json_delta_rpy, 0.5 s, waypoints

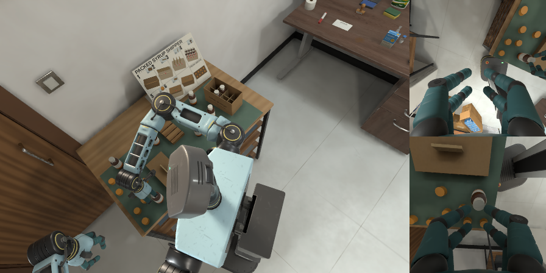R 378 25 156, 0 0 -100, -95 32 0, 20, tips 18 -18 131, 19 18 131, -19 18 131, -19 -18 131. L 386 277 329, 0 0 -100, 0 -100 0, 20, tips 19 18 131, 19 -18 131, -19 -18 131, -19 18 131. Base. Camera -62 119 1148, 27 -39 -88, -92 -36 -12

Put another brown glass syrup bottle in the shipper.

{"right": {"position": {"x": -5.9, "y": -9.5, "z": -40.6}, "rotation": {"roll": -0.1, "pitch": 0.0, "yaw": 0.5}, "grip": 0.08, "thumb": {"thumb_x": 0.0, "thumb_y": 7.1, "thumb_z": 0.0}, "index": {"index_x": 0.0, "index_y": -5.3, "index_z": 0.0}, "middle": {"middle_x": 0.0, "middle_y": -6.7, "middle_z": 0.0}, "ring": {"ring_x": 0.0, "ring_y": 6.4, "ring_z": 0.0}}, "left": {"position": {"x": 0.0, "y": -0.6, "z": 0.2}, "rotation": {"roll": 0.1, "pitch": 0.0, "yaw": 0.0}, "thumb": {"thumb_x": 0.0, "thumb_y": 0.2, "thumb_z": 0.1}, "index": {"index_x": 0.0, "index_y": -0.6, "index_z": 0.3}, "middle": {"middle_x": 0.0, "middle_y": -0.6, "middle_z": 0.3}, "ring": {"ring_x": 0.0, "ring_y": 0.6, "ring_z": 0.3}}, "base": {"forward": 0.0, "left": -0.1, "turn_left": 0.0}}
